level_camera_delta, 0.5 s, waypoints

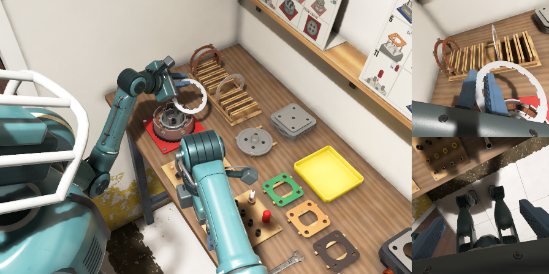R -9 760 454, 0 100 0, 32 0 -95, 110. L -70 887 1007, 62 50 60, 35 52 -78, 13. Base. Camera 1047, 0 75 66, 100 0 0

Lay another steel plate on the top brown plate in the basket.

R500499500 L441551492455493463487 B500500500
